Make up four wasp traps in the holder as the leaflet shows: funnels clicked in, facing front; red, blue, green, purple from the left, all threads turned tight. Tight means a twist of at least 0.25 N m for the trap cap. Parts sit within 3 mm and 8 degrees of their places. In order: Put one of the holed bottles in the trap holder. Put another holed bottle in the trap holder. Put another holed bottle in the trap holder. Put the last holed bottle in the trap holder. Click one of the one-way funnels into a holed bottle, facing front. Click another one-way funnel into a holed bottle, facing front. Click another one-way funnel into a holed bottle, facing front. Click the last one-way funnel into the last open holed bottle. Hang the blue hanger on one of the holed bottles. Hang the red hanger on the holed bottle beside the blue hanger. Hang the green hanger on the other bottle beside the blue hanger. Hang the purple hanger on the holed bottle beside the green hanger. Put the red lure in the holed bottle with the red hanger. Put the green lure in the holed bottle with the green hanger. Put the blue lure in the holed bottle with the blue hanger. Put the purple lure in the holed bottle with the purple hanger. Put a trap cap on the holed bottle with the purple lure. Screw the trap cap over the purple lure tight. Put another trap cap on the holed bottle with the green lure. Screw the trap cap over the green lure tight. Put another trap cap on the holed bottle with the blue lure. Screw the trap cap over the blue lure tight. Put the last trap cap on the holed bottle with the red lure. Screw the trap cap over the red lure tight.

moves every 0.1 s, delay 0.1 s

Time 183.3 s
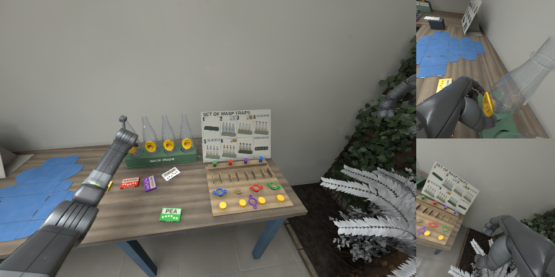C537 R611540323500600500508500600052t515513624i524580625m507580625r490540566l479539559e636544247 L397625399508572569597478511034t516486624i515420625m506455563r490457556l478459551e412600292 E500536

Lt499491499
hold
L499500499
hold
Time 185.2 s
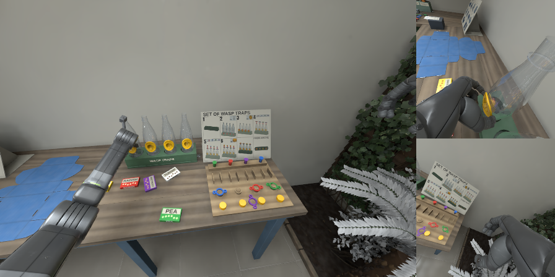C537 R611540323500600500508500600052t515513624i524580625m507580625r490540566l479539559e636544247 L397625399508572569597478511033t514486624i515419625m506455563r490457556l478459551e412600292 E500536

hold
Lt501492499
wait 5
L499500499
Lt502491500
L499501499
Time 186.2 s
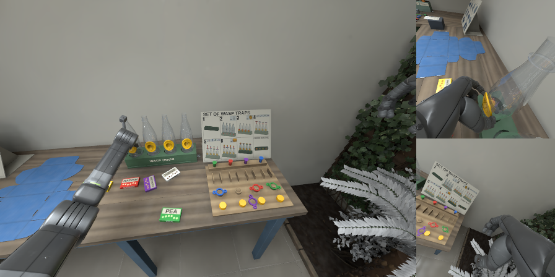C537 R611540323500600500508500600052t515513624i524580625m507580625r490540566l479539559e636544247 L397625400508572569597478511034t514486624i515420625m506455563r490457556l478459551e412600292 E500536

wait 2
L500501500
hold
L499499499
hold
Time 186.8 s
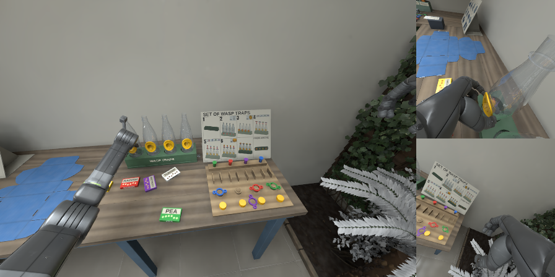C537 R611540323500600500508500600052t515513624i524580625m507580625r490540566l479539559e636544247 L397626400508572569597478511034t515486625i515420625m506455563r490457556l478459551e412600292 E500536

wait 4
Lt500492499i501507500
Lt500497500i500503500
Lt500501500i500499500
hold
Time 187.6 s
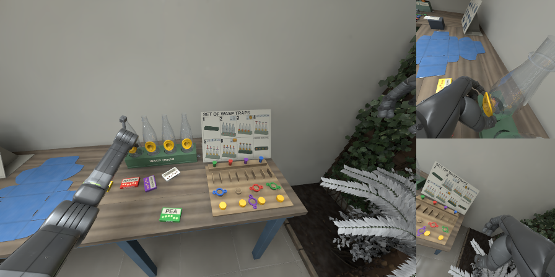C537 R611540323500600500508500600052t515513624i524580625m507580625r490540566l479539559e636544247 L397625399508572569597478511036t515488625i515419625m506455563r490457556l478459551e412600292 E500536

Lt500502500i500498500
Lt500502500i500498500
Lt500505500i500496500m500500501r500500501
L500499500t500507500i500494500m500501505r500501502l501502503
Lt500505500m500500506r500502506l500502505
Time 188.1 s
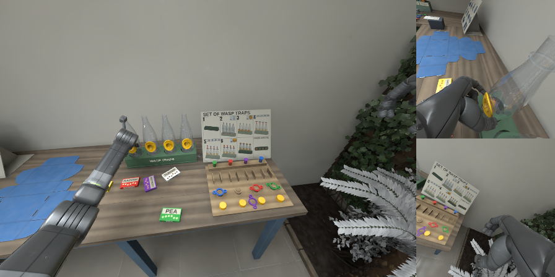C537 R611540323500600500508500600052t515513624i524580625m507580625r490540566l479539559e636544247 L397626399508572569597478511041t515491625i515415625m506455564r490457556l478459551e412600292 E500536

Lm500500506r500501504
L499499499m500500505r500503504
L499499494m500501504r500502504l501500502
L500499489i500502500m500501504r500501505l501500504
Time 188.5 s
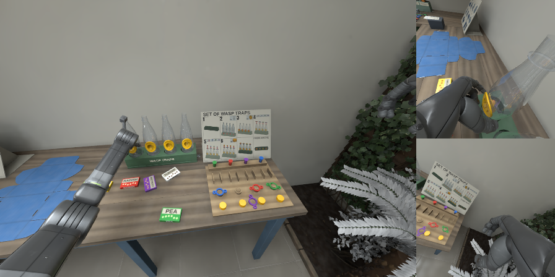C537 R611540323500600500508500600052t515513624i524580625m507580625r490540566l479539559e636544247 L397626400508572569597478511047t515495625i515412625m506455571r490460562l478461556e412600292 E500536

L501500488498500504500t500496500i500506500r500499503
L502500490497499510500
L502500493496499515500i500505500
L502501494495499516500t500497500i500503500
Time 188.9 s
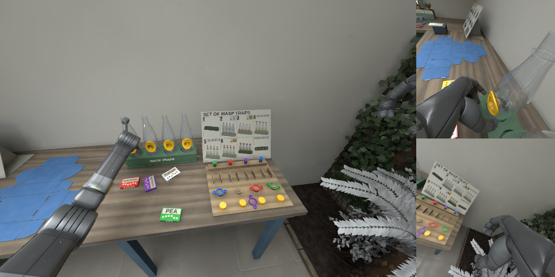C537 R611540323500600500508500600052t515513624i524580625m507580625r490540566l479539559e636544247 L397626396502574567598486512040t515492625i515417625m506456574r490460566l479461560e411602290 E500536

L501501496496499512500t500497500
Lt500497500
Lt500501500
Lt500494500i501508500m500500499l500500499
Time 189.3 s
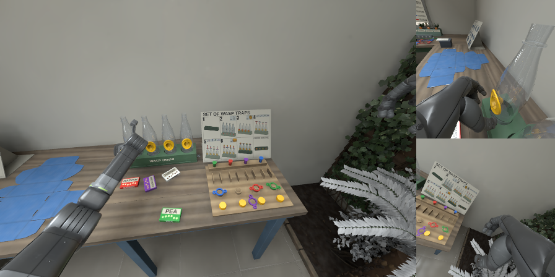C537 R611540323500600500508500600052t515513624i524580625m507580625r490540566l479539559e636544247 L397627394491577563599500514036t515489625i515419625m506456574r490460566l479461560e413602291 E500536

Lt500500499i500501500m500501500l500501500
Lt500495500i500505500m500501500
Lt500496500i500504500m500500501
Li500505500m500499500
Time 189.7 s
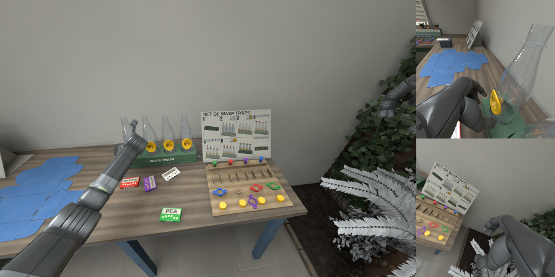C537 R611540323500600500508500600052t515513624i524580625m507580625r490540566l479539559e636544247 L397627395491577563599500514030t515486624i515424625m506457574r490460566l479462560e413602291 E500536

Lt500496500l500499500
hold
Lt501480496i502519495m500500498r500500498l500499498
Lt500499500i499500500m500501500r499500500l501500500
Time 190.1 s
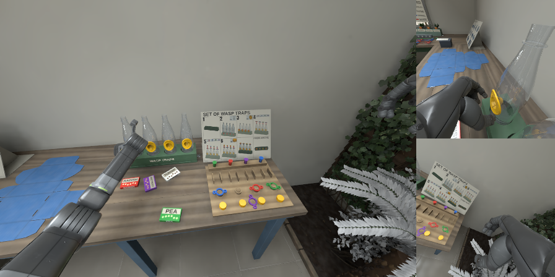C537 R611540323500600500508500600052t515513624i524580625m507580625r490540566l479539559e636544247 L397627395491577563599500514023t515481624i515428625m506456574r490460566l478461560e413602291 E500536

Lt499502501i499495501m500500501r500500501
Li499490502
hold
hold
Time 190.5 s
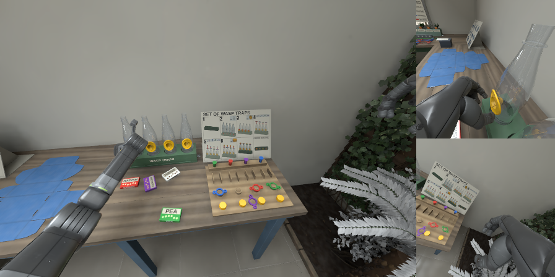C537 R611540323500600500508500600052t515513624i524580625m507580625r490540566l479539559e636544247 L397627395491577563599500514022t515479625i515428625m506456575r490460566l479461560e413602291 E500536

L499498501
L499497503
L499495504
L499495505500499501500
L499496505
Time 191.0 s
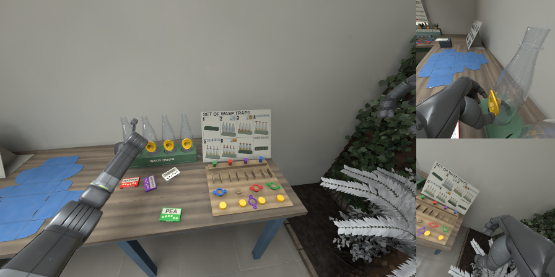C537 R611540323500600500508500600052t515513624i524580625m507580625r490540566l479539559e636544247 L397625396491577563599500514022t515479625i515428625m506456575r490460566l479461560e413601292 E500536

L499496505
L498496505
L498495505t501500499
L498496504
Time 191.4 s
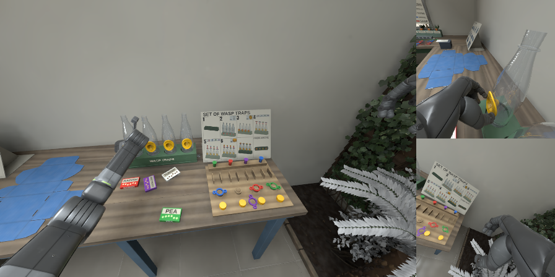C537 R611540323500600500508500600052t515513624i524580625m507580625r490540566l479539559e636544247 L397624398490577563599501515022t514479625i515428625m506456575r490460566l479461560e415599294 E500536

L499496504
L499497503
hold
hold
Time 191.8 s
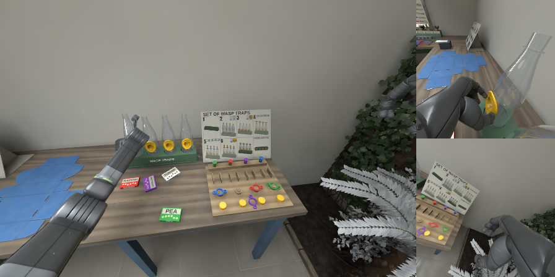C537 R611540323500600500508500600052t515513624i524580625m507580625r490540566l479539559e636544247 L397623400490577563599501515023t515479624i515427625m506456575r490460566l479461560e416598295 E500536

hold
L499499501t500499501
L498499504
L498499506
L498499507
L498500508t503499500
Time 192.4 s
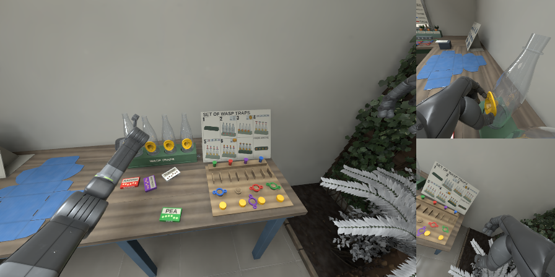C537 R611540323500600500508500600052t515513624i524580625m507580625r490540566l479539559e636544247 L397623401490577563599501515023t513479625i515427625m506456575r490460566l479461560e417597297 E500536

L498500509501501500500t504499500
L498500510t506498500
L498500511t507498500
L498500511t508498500
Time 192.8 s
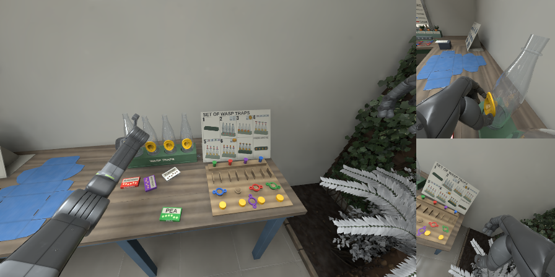C537 R611540323500600500508500600052t515513624i524580625m507580625r490540566l479539559e636544248 L396623402490577563599501515023t511480624i514427625m506456575r490460566l479461560e417596299 E500536

L498500512t509498500i502501501
Lt510497500
L499500512t511497500
Lt512496500
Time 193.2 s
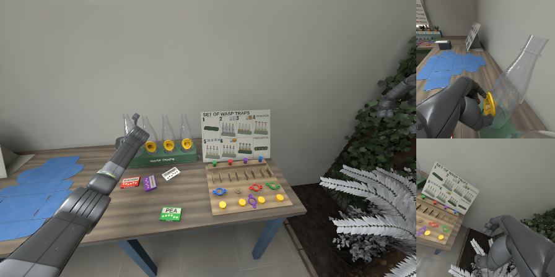C537 R611540323500600500508500600052t515513624i524580625m507580625r490540566l479539559e636544249 L396623403490577563599501515024t510480624i514427625m506456575r490460566l479461560e418595300 E500536

Lt513496500
Lt514496500i503502500
hold
Lt515495500
Lt510496500i502503500
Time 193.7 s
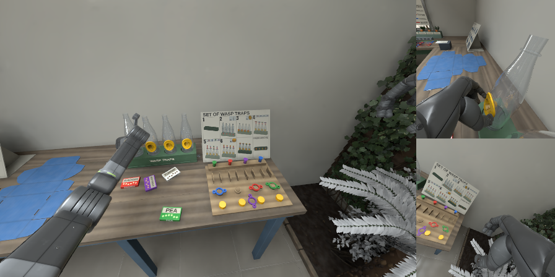C536 R611540323500600500508500600052t515513624i524580625m507580625r490540566l479539559e635544249 L396623404490577562599501515024t511480624i514427625m506456575r490460566l479461560e418595301 E500536

L499501509t506491499i502508499m500500498r500500498l500500499
L500501505t506484497i503515497m500500497r500500497l500500497
L500501502t506479496i504519496m500500497
L500501499t505481496i503519496m500500497r500500497l501500497
L501502497t505484497i503517497m500500497r500500497
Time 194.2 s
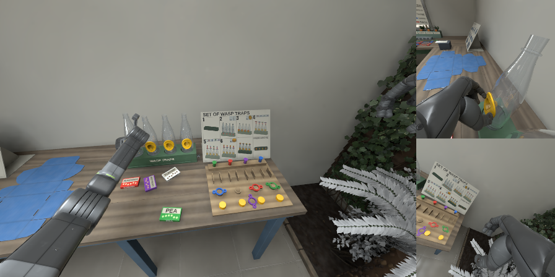C537 R611540323500600500508500600052t515513624i524580625m507580625r490540566l479539559e636544248 L396623402490577563599501515021t511478624i514428625m506456572r490460564l479461557e418596298 E500536

L501502496t504487497i502514497m500500497l501499498
L501502495t504491498i502510498m500500497r500500497l500500498
L500503494t503494499i501507499m500500497l500500498
L500503494500500499500t502497500i500504500m500500497r500499497l500500498
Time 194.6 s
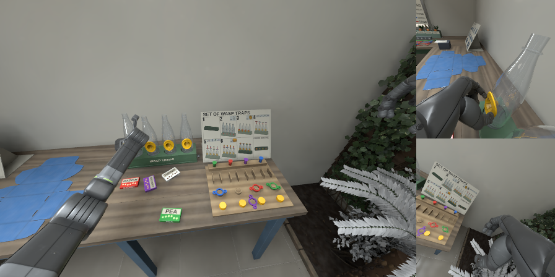C537 R611540323500600500508500600052t515513624i524580625m507580625r490540566l479539559e636544247 L397623400490576564599501514021t513478624i515428625m507456568r491460560l479460555e416598295 E500536

L500502494t501498500i500503500r499499499l500499499
L499502494m500500501r499498500l500499500
L499502495t500499500i500502500m500500502r499499502l500500502
L499502495i500501500m500500503r500500503
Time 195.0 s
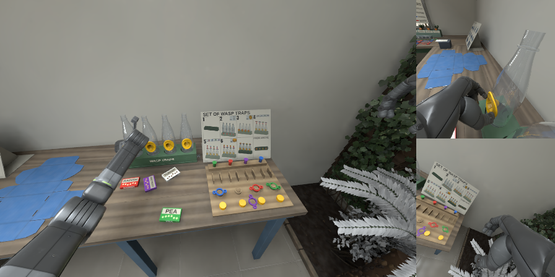C537 R611540323500600500508500600052t515513624i524580625m507580625r490540566l479539559e636544247 L397624398490576564599500514021t515478624i515429625m507456566r490459558l479460553e415600294 E500536

L500501495m500500503l500501502
L499502494t501500500i500500499m500500503r500501502l500500502
L499502494t500499500r500500502
L500503494t500501500i500498500m500500505r500501505l501501504
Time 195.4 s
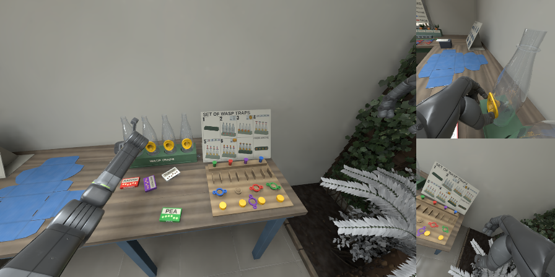C537 R611540323500600500508500600052t515513624i524580625m507580625r490540566l479539559e636544247 L397625396491576564599500514020t515478624i515429625m507456569r490459561l478460556e414601292 E500536

L500502494m500501504r500501503l501501503
Lm500500502r500500502
Lm500500501r500500501l500500501
hold
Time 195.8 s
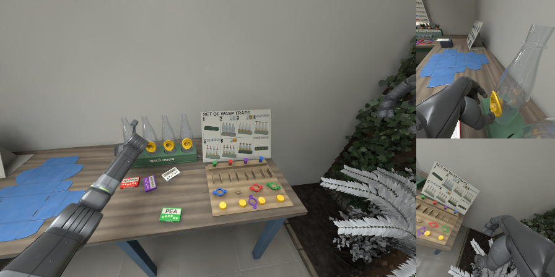C537 R611540323500600500508500600052t515513624i524580625m507580625r490540566l479539559e636544247 L398626394491577564599500514022t515479624i515427625m507457574r490460565l479461559e413603291 E500536

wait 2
L499493497
L499486495
L499477494
L500471496
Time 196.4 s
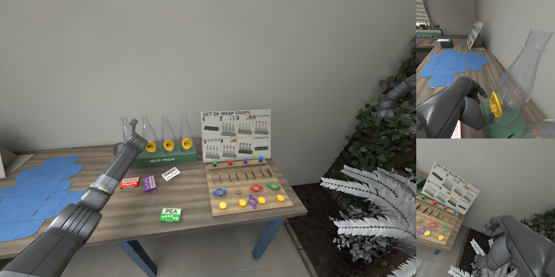C537 R611540323500600500508500600052t515513624i524580625m507580625r490540566l479539559e636544247 L397624394491576564599500514022t515479624i515427625m507457574r490460566l479461560e413603290 E500536

L500466498
L500466499e495487507
L499477499
L499489499
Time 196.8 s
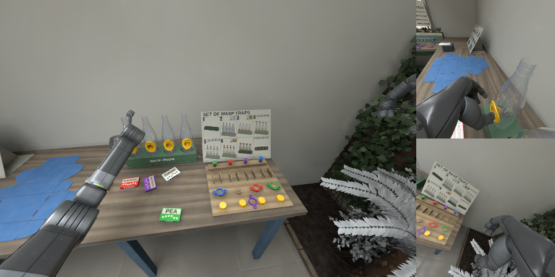C537 R611540323500600500508500600052t515513624i524580625m507580625r490540566l479539559e636544247 L398613393491576564599500514022t515479624i515427625m507457574r490460566l479461560e411599292 E500536

hold
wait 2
Lt500501501i500498501m500500501
Lt500508502i501490502m499499512
Lt500519502i504480502m498489532
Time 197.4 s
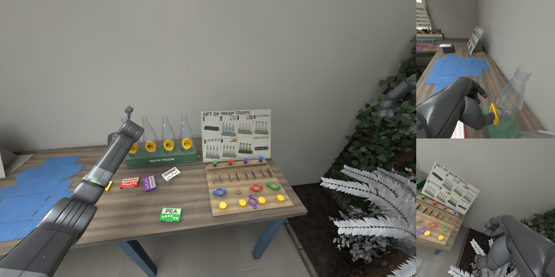C537 R611540323500600500508500600052t515513624i524580625m507580625r490540566l479539559e636544247 L398610393491577564599500514022t515479624i515427626m507457574r490460566l479461560e411598292 E500536

Lt500527499i507473499m497463546
Lt500524497i506478497m500442536
Li505488497m502454517
Lm503471502
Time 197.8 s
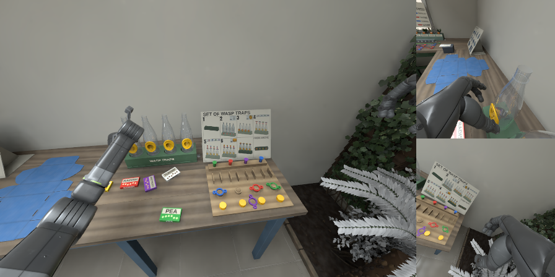C537 R611540323500600500508500600052t515513624i524580625m507580625r490540566l479539559e636544247 L398610393491577564599500514080t515505625i521398626m504423623r490460566l479461560e411598292 E500536

hold
Lt500501500
hold
L501499497500501500500t500494501i500503501m500503500
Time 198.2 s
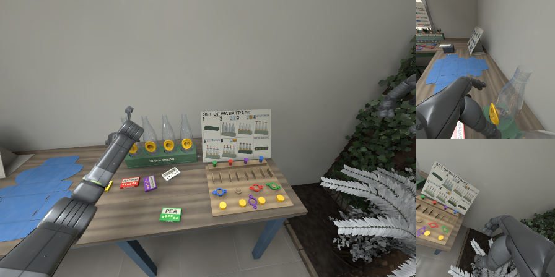C537 R611540323500600500508500600052t515513624i524580625m507580625r490540566l479539559e636544247 L398610393491577564599500514096t515512623i524395625m507394625r490460566l479461560e411598292 E500536

L515499486497506501500t500488501i500508501m500508500
L531499472495513503500t500486501i500512500m500512500
L544499463493517505500m500512500
L547498460493519506500i500504498m500512500e489514481
